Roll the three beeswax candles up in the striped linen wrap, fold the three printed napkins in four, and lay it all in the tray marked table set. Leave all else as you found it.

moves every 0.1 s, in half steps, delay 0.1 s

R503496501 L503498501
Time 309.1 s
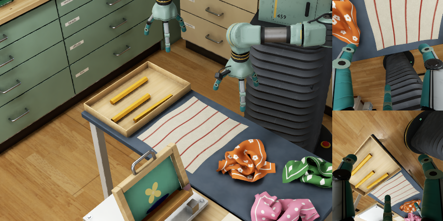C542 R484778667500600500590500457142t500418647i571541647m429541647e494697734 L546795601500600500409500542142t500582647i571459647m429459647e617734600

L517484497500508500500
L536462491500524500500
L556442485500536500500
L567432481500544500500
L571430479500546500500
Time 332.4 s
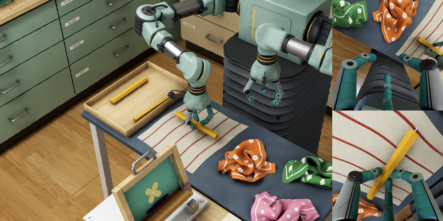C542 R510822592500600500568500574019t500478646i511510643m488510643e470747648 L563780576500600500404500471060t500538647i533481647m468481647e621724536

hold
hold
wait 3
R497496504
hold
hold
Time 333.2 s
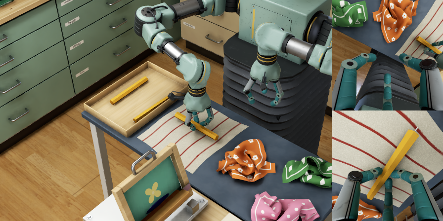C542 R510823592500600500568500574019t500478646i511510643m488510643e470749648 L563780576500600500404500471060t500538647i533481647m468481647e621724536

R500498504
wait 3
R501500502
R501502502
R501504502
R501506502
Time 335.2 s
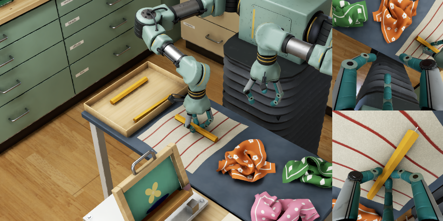C542 R510825593500600500568500574019t500478646i511510643m489510643e470750648 L563780576500600500404500471060t500538647i533481647m468481647e621724536

hold
Rt500507497i500497499m500497499
Rt500497499i509502502m491502502
Rt500490500i517506503m484506503
Rt500489500i518507503m483507503
Rt500490501i513506502m487506502
Rt500496501i506503501m494503501
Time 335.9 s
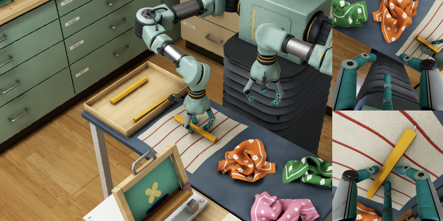C542 R510825593500600500568500574046t500468646i526515646m474515646e470750648 L563780576500600500404500471060t500538647i533481647m468481647e621724536

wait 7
R502496503
hold
R501492502
R499482503
R497468504
R497448506
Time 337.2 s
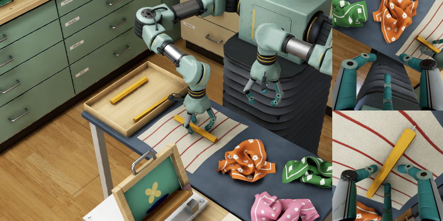C542 R510824593500600500568500574053t500466647i530517647m470517647e470750648 L563780576500600500404500471060t500538647i533481647m468481647e621724536

R496432509
R496438509
R498460505
hold
hold
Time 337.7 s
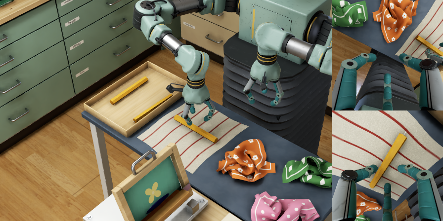C542 R509814594500600500568500573053t500466647i530517647m470517647e470743650 L563780576500600500404500471060t500538647i533481647m468481647e621724536

hold
hold
R479490521500514500500
R460484539500530500500
R443480553498542501500
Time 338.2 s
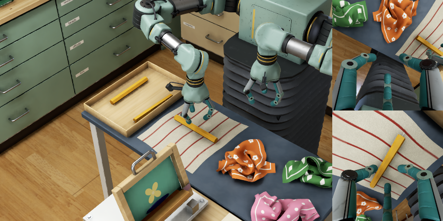C542 R508813595500600500570500571053t500466647i530517647m470517647e470743651 L563780575500600500404500471060t500538647i533481647m468481647e621724536

R438480558500546500500
R437482559500546500500
R437484559500546500500
R437486559500546500500
R437488559500546500500
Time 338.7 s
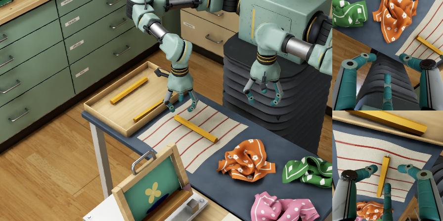C542 R494810607500600500590500543053t500466647i530517647m470517647e462742669 L563780576500600500404500471060t500538647i533481647m468481647e621724536

R438490558500546500500
R438492558501546502500
R438494558501548502500
R438496558501548502500
R437498556500546500500
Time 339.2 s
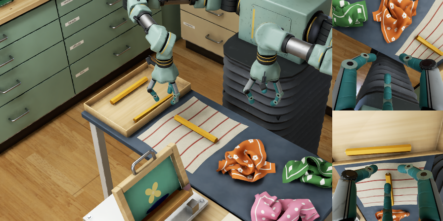C542 R482809617500600500599500515053t500466647i530517647m470517647e459742681 L563780576500600500404500471060t500538647i533481647m468481647e621724536

R437498556500546500500
R439500555500546500500
R440504557500546500500
R439506555500546500500
R439510555501546502500
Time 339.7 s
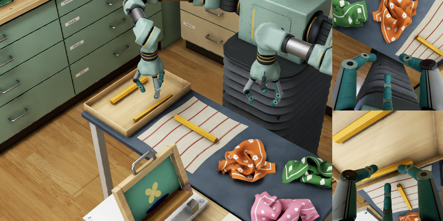C542 R469809628500600500598500483053t500466647i530517647m470517647e457744696 L563780576500600500404500471060t500538647i533481647m468481647e621724536

R439512555501546502500
R439514555501546502500
R441516554500546500500
R441518554500546500500
R441520554500548500500
